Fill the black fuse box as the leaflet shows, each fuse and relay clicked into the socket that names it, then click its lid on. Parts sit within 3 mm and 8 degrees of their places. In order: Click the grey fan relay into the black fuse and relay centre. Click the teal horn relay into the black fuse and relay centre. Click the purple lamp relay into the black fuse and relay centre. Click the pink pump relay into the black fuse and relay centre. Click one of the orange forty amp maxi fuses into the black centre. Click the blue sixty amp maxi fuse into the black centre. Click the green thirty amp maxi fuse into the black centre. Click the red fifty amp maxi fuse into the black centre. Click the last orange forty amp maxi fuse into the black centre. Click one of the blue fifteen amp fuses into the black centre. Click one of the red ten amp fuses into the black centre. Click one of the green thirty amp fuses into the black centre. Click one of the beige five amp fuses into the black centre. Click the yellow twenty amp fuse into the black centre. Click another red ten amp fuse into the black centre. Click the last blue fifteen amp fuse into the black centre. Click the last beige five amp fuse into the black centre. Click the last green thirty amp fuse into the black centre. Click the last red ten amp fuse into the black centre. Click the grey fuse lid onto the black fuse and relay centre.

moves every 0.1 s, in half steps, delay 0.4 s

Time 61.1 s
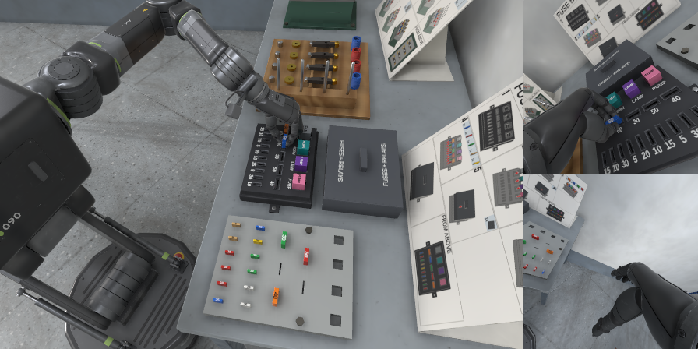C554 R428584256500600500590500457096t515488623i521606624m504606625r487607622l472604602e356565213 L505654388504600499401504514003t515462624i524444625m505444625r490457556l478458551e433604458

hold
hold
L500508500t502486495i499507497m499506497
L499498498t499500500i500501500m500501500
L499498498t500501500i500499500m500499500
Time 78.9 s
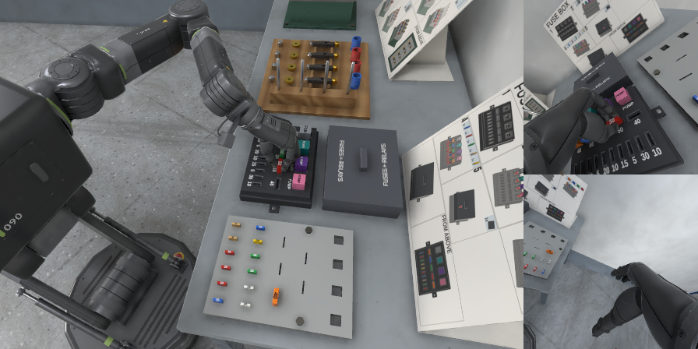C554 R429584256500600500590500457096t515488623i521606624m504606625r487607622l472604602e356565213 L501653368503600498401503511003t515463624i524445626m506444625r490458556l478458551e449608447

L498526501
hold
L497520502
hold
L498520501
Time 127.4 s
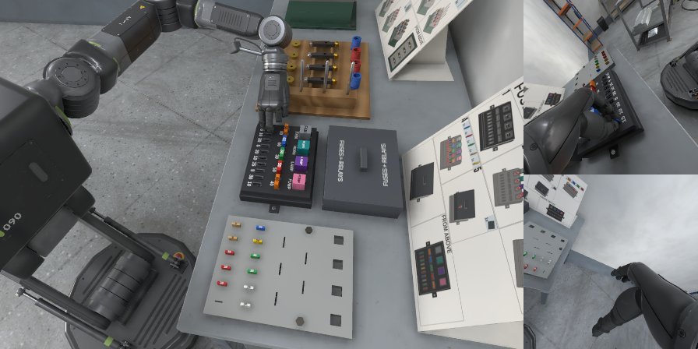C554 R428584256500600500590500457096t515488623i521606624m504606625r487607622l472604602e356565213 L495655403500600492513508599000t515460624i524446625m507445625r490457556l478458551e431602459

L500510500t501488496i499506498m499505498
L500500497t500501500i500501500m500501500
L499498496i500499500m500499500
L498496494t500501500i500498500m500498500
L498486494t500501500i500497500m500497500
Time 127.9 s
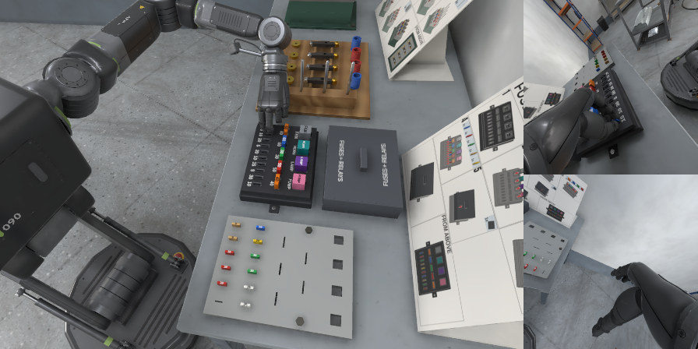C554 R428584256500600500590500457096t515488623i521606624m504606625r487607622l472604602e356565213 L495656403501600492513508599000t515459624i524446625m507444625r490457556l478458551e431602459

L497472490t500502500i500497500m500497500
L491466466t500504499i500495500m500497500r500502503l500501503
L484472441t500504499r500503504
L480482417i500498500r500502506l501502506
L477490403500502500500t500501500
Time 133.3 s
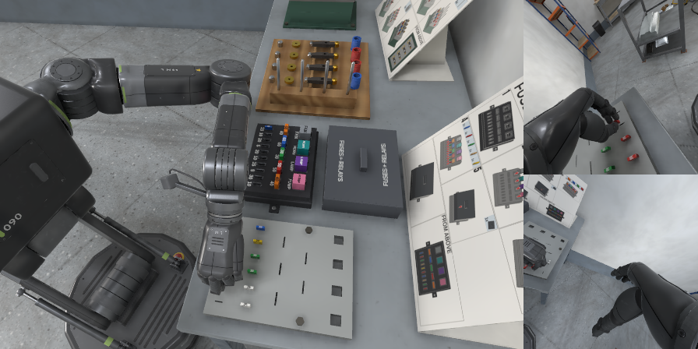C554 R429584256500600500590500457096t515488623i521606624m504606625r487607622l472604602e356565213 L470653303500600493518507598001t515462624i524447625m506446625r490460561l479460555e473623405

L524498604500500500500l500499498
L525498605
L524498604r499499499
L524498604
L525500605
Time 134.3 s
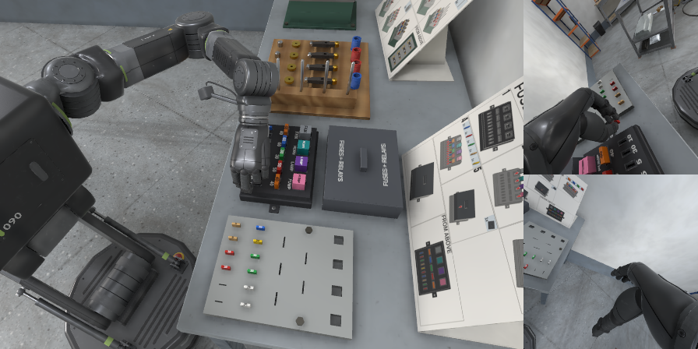C554 R429584256500600500590500457096t515488623i521606624m504606625r487607622l472604602e356565213 L483648354500600493517507598001t515462624i524447625m506446625r490458556l478459551e452613444

L524500601
L522502595
L518506580
L513512558
L507516535
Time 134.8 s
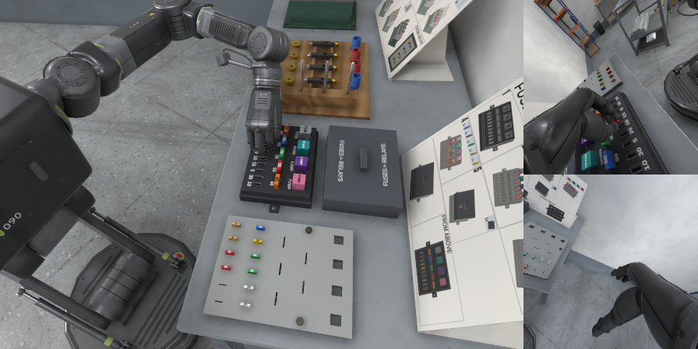C554 R429584256500600500590500457096t515488623i521606624m504606625r487607622l472604602e356565213 L490647382500600493517507598001t515462624i524447625m506446625r490458556l478459551e439606455

L502512516
hold
hold
hold
hold
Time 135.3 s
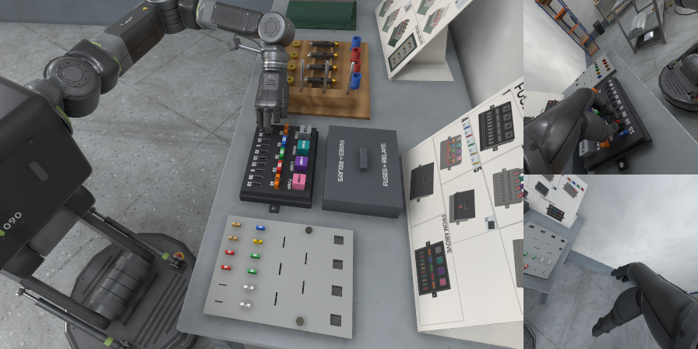C554 R429584256500600500590500457096t515488623i521606624m504606625r487607622l472604602e356565213 L494651398500600493517507598001t515462624i524447625m506446625r490458556l478459551e433602458

hold
L499498496
hold
L499498496
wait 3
L496504498500492500500t501485494i498507497m499507496r500499500
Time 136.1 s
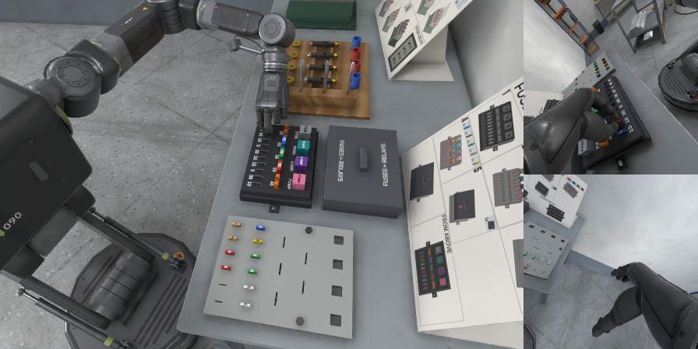C554 R429584256500600500590500457096t515488623i521606624m504606625r487607622l472604602e356565213 L494651398500600493517507598001t515462624i524447625m506446625r490458556l478459551e433603458

L494510499500488500500t501482493i498508497m499508496
L494512499500490500500t501481493i498509497m499509496
L497508500t502482493
L499508498
L500510500
L498512501
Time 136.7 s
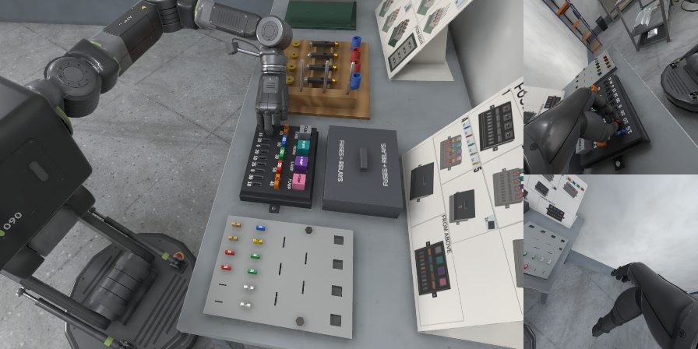C554 R429584256500600500590500457096t515488623i521606624m504606625r487607622l472604602e356565213 L494653398500600493512507599000t514461624i524447625m506446625r490458556l478459551e432602458

L500512503
L500512503
hold
hold
hold
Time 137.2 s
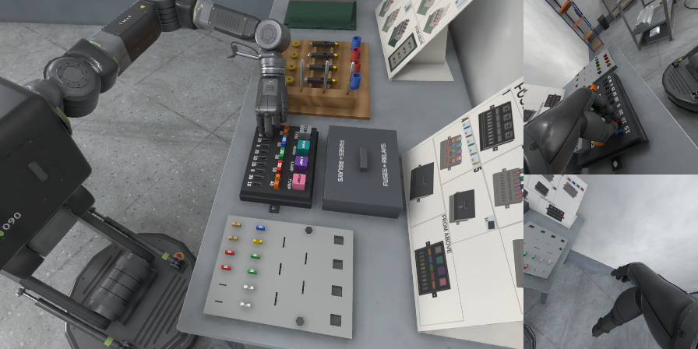C554 R428584256500600500590500457096t515488623i521606624m504606625r487607622l472604602e356565213 L494654397501600493511507599000t514461624i524447626m506446625r490458556l478459551e432601459

L498514501t502481492i497511495m500510494
L500518503t502480492m500511494
L500522503
L500522503m498510496
L500520503
Lt503479491
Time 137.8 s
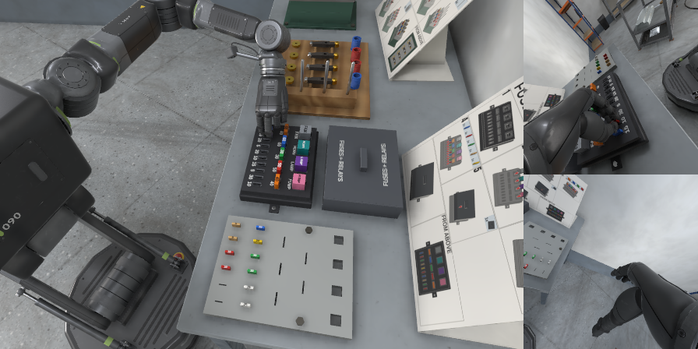C554 R428584256500600500590500457096t515488623i521606624m504606625r487607622l472604602e356565213 L494655397501600493511507599000t514461623i524447626m506446625r490458556l478459551e432601459

hold
hold
L503508500t502489496i498505498m500505498
L502498499t500499500i500501500m500501500
L502498496t500501500i500500499m500499500
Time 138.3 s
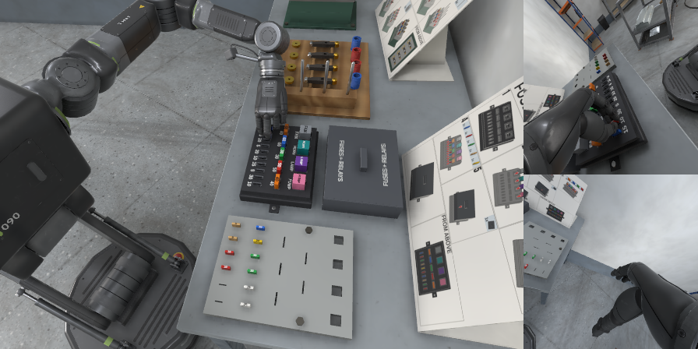C554 R428584256500600500590500457096t515488623i521606624m504606625r487607622l472604602e356565213 L493656398501600492512507599000t513461623i524449625m506447624r490458556l478459551e432601459

L502496496t500501500i500500499m500498500
L501484494t499502499i500499499m500498499
L498470488t499503500i500498500m500498500
L495466461t499503500i500497500m500498500
L492472432t500502500i500494500m500497500r500501502l500501501
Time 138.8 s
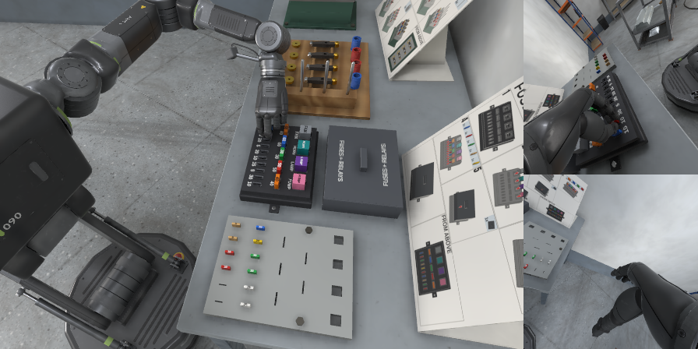C554 R429584256500600500590500457096t515488623i521606624m504606625r487607622l472604602e356565213 L493655397500600493511507599002t514463624i525447626m506445625r490458556l478459551e432601458

L490482403500502500500t501501501m500497501r500503503l501503503
L489492389i499496501r500502506l500502505
L486498383500502500500m500498501r500501504l500500504e559534461
L486498383500502500500t501500500r500500503l500500503e561530454
L488498382r500500502e565530446
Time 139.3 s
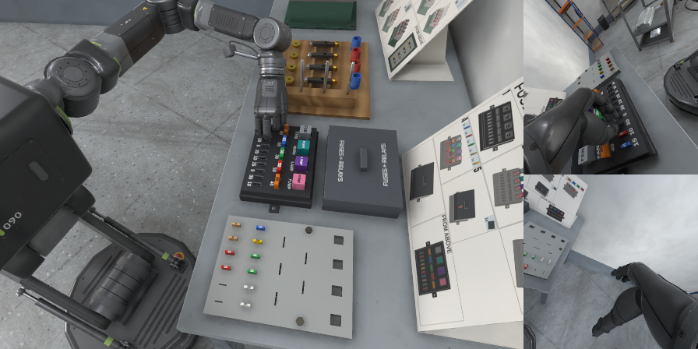C554 R429584257500600500590500457096t515488623i521606624m504606625r487607622l472604602e356565213 L493650390500600493511507599009t513467624i525443625m506442624r490458557l478459552e434603457

L486500383497502500500r500500502l501500502e562528443
L486500383r500500502
L486498383499502498500r500500502l500500502
L486500383500502500500r500500502
L488500385500502500500l500500501
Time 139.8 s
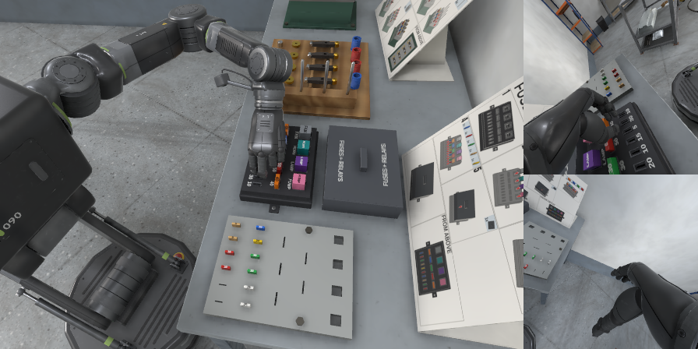C554 R429584256500600500590500457096t515488623i521606624m504606625r487607622l472604602e356565213 L490649361499600494513506599012t515467624i524439626m506439625r490460563l478461557e449612447

L486502383499502498500
L486504386499502498500e545510408
L490512403499502498500
L492520425499502498500
L494524457499502498500
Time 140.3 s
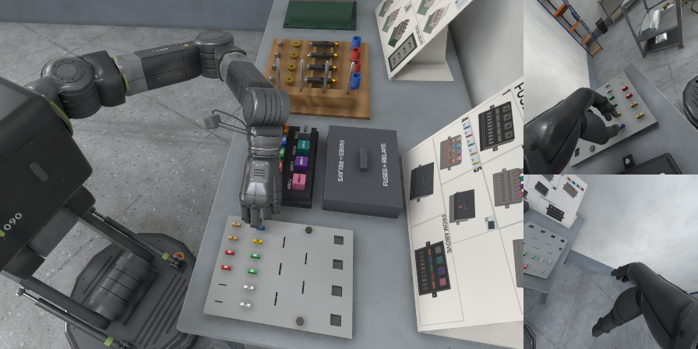C554 R429584256500600500590500457096t515488623i521606624m504606625r487607622l472604602e356565213 L487650330499600493515507599012t515467624i524439626m506439625r490460566l478461559e465619426

L495522481
L499514496
hold
L498500501
hold
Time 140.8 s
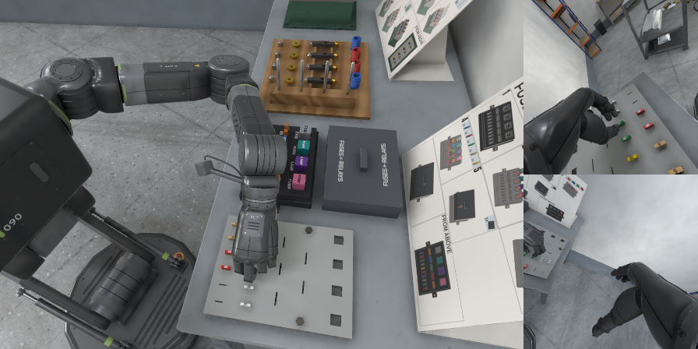C554 R429584256500600500590500457096t515488623i521606624m504606625r487607622l472604602e356565213 L485654308499600493517507598012t515467624i524439626m506439625r490460566l478461559e472622408

hold
hold
hold
L499498506
hold
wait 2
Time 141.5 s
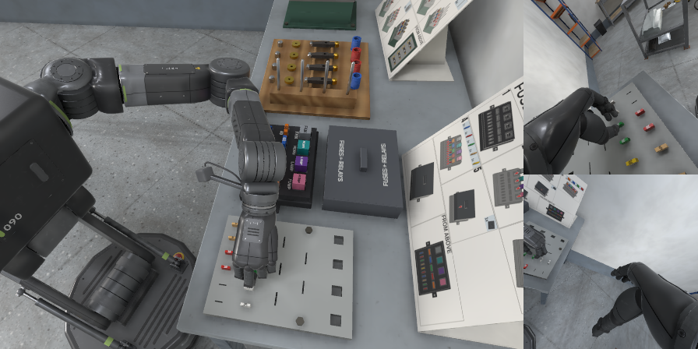C554 R429584256500600500590500457096t515488623i521606624m504606625r487607622l472604602e356565213 L484656307500600493517507598012t515467624i524439626m506439625r490460566l478461559e472623407

L500506500
L500512500
L498516501
L498516501t500497500i500504500m500502500
L498512501t500495500i500506500m500505500
L498508501i500506500
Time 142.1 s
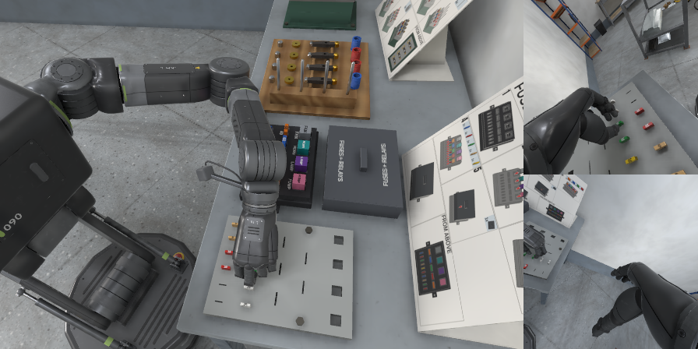C554 R429584256500600500590500457096t515488623i521606624m504606625r487607622l472604602e356565213 L485656308500600493517507598012t515467624i524439626m506439625r490460566l478461559e472623408

Lt500495500i500506500m500505500
Lt500496500i500505500m500505500
Lt500499500i500502499m500501500
Lt501495498i499504498m500501499
Lt501490496i498505497m499503497r500500497l501500498
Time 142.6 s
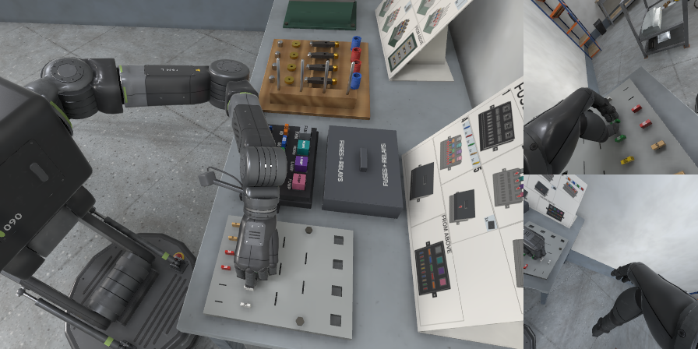C554 R429584256500600500590500457096t515488623i521606624m504606625r487607622l472604602e356565213 L485660308500600493517507598004t515463624i524444626m506443625r490460566l478461559e472625408

L498494501t502487495i498506497m499505497
L498482501r500500497l501500497
L498464504i499507498r500500497
L499448511r500500497l501500498
L503444533t502490497r500500497l500500498
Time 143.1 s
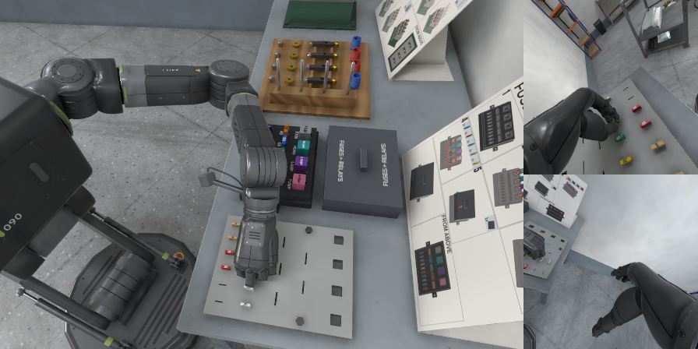C554 R429584256500600500590500457096t515488623i521606624m504606625r487607622l472604602e356565213 L485661308500600493517507598001t515462624i524446626m506445625r490460565l479461559e472625408

L505450565e487472551
L507466592r500499497l500500498e474476574
L508482603e465484581
L508496606t502489496r500499498l500499498e458490582
L508500603e454488577
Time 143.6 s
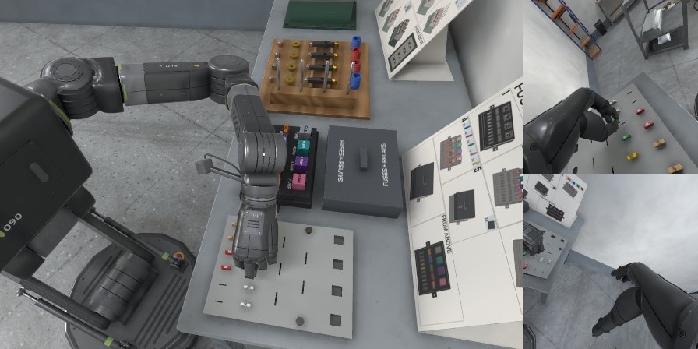C554 R429584256500600500590500457096t515488623i521606624m504606625r487607622l472604602e356565213 L485652310500600493517507598001t515461624i524446626m506445625r490460561l479461555e472621410

L508498603r499499498l500499498e450484573
L508498603e448480569
L508498603
L508500603r500498499l500499499
L508498603t501492498i498505498m500504499
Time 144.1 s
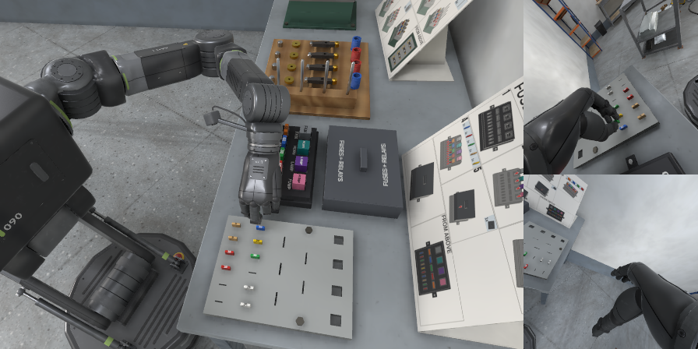C554 R429584256500600500590500457096t515488623i521606624m504606625r487607622l472604602e356565213 L488648336500600493517507598001t515461624i524447626m506445625r490459558l479460553e462617431

L508498603t501494498m500502499
L508498603
L509498605t502494498
L507502596r500500501
L507506579
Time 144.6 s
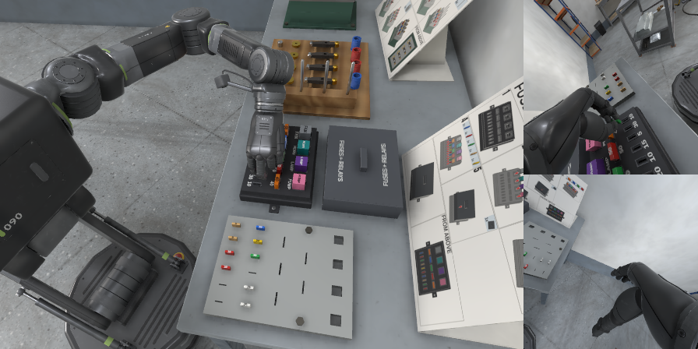C554 R429584256500600500590500457096t515488623i521606624m504606625r487607622l472604602e356565213 L490648363500600493517507598000t514460623i524447626m506446625r490457556l478458551e448611448

L504512556
L502514534
L500512516
hold
hold
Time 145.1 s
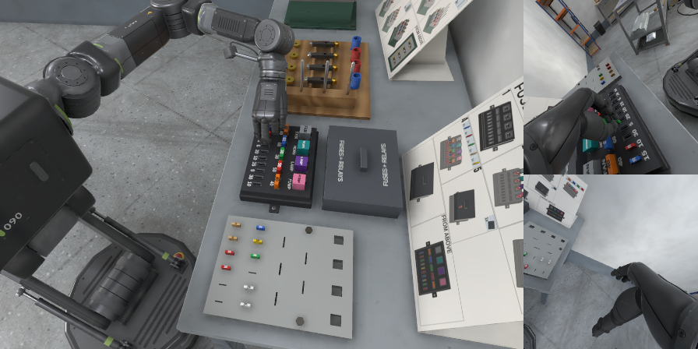C554 R429584256500600500590500457096t515488623i521606624m504606625r487607622l472604602e356565213 L493648388500600492517508598000t514460624i524447626m506445625r490457556l478458551e436605456

L499498498
hold
hold
hold
L498498497
hold
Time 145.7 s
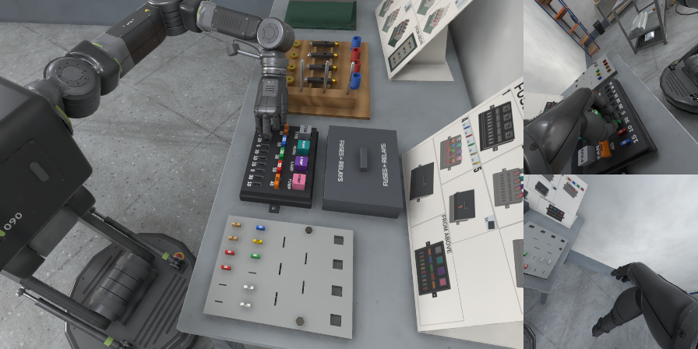C554 R429584256500600500590500457096t515488623i521606624m504606625r487607622l472604602e356565213 L493651393500600493517507598000t514460624i524447626m506445625r490457556l478458551e435604457

L498498497
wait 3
L499498498498486501500
L499498498497472502500
L500500500495464504500
L500500500495462504500
L500500500496462501500
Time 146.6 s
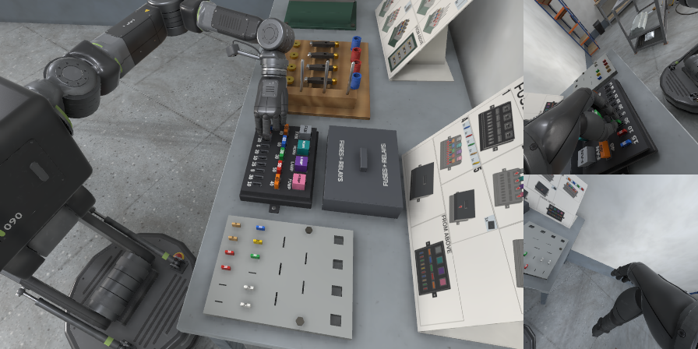C554 R429584256500600500590500457096t515488623i521606624m504606625r487607622l472604602e356565213 L493651393500600493517507598000t514460624i524447626m506445625r490457556l478458551e435604457

L499500498496466501500
L499500498497478502500
L499498498498490501500
hold
hold
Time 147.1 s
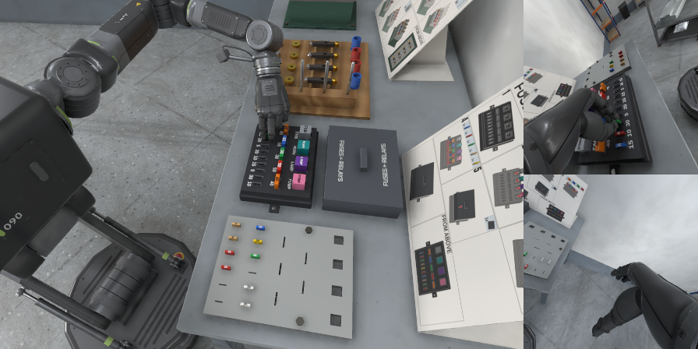C554 R429584256500600500590500457096t515488623i521606624m504606625r487607622l472604602e356565213 L494652393500599489487511599000t514460624i524447626m506445625r490457556l478458551e428599460

hold
L500502500500502500500
L500506500500504503500i499506498m500503499
L499510498500504503500r500500499
L499508498t503493498
L500506500
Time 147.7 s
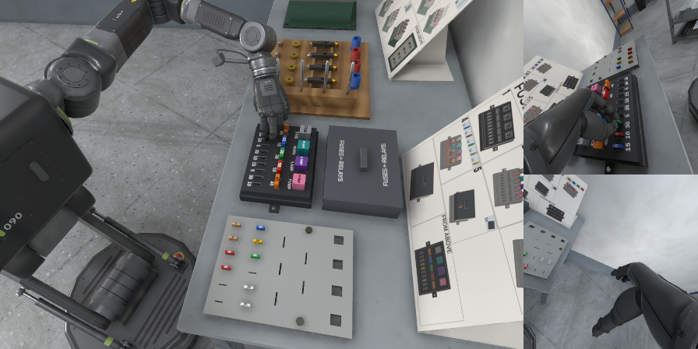C554 R429584256500600500590500457096t515488623i521606624m504606625r487607622l472604602e356565213 L494652393500599488477512597000t514460624i524447626m506445625r490457556l478458551e425597461

L498506501
L497508500t502492498i498507497
L500510500t502491497i497508497m500503499
Lt502490496i497509496
hold
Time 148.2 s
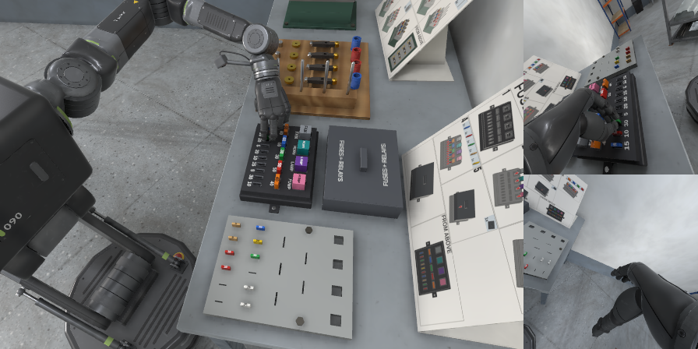C554 R429584256500600500590500457096t515488623i521606624m504606625r487607622l472604602e356565213 L494654393498599487479512597000t515460624i524447626m506447624r490457556l478458551e427598461

L497506500t502491497
hold
hold
L498508501t503484494i497512495m500506497
L498512501t503481493i497514494m500507496
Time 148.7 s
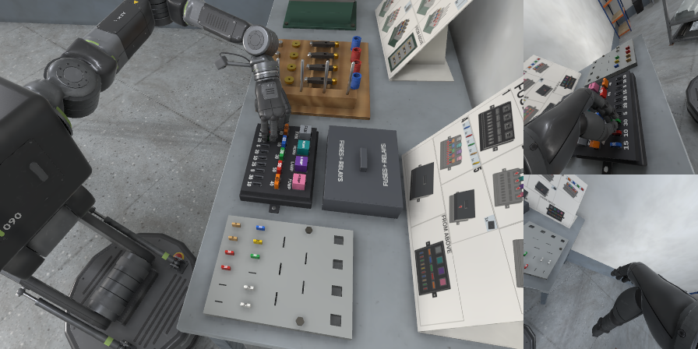C554 R429584256500600500590500457096t515488623i521606624m504606625r487607622l472604602e356565213 L494655393499599487479512597000t515459623i524447626m506447624r490457556l478458551e427598461

L498516501
L497520502
L497520502i495515493
L497522502
L498522501t503481492i496512495m499508496
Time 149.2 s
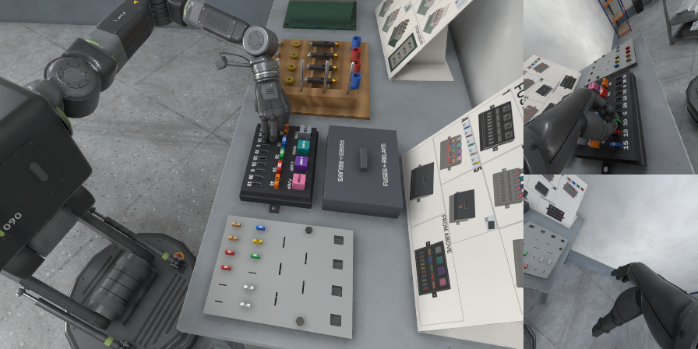C554 R428584256500600500590500457096t515488623i521606624m504606625r487607622l472604602e356565213 L494655393499599487479512597000t515459623i524447626m506447624r490457556l478458551e427598461

L498522501
hold
L498522501
hold
L499516498
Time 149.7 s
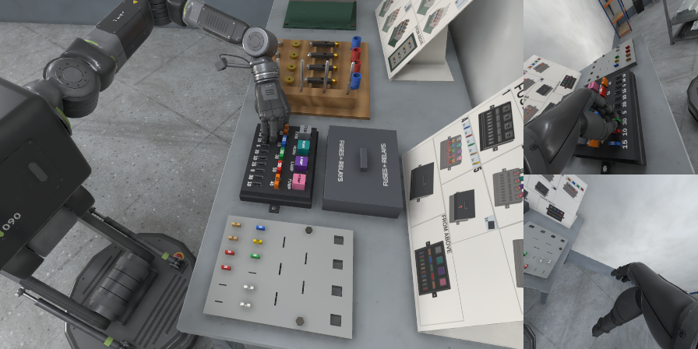C554 R428584256500600500590500457096t515488623i521606624m504606625r487607622l472604602e356565213 L494656393499599487479513597000t515458623i524447626m506447623r490457556l478458551e427598461

L498506497
L499500496t501491497i498506498m500503499
L499500496t500499500i500501500m500499500
L499498496t500501500i500499500
L499498496t500501500i500499500m500498500
L499498496502508499500t500502499i500498499m500498499
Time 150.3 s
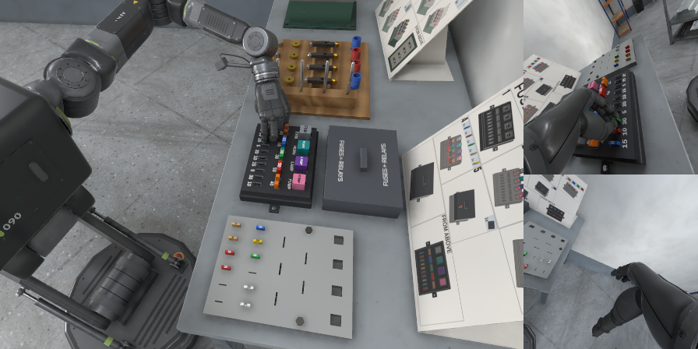C554 R428584256500600500590500457096t515488623i521606624m504606625r487607622l472604602e356565213 L494655393499599487479512597000t515457623i525446626m505449623r490457556l478458551e427598461

L498496494503522498500t500502500i500497500m500497500
L496496495505532496500t500503500i500496500m500496500
L495494497505534496500m500496500
L493492498505536496500t500502499i500499500m500497500
L494494499503536495500m500499500
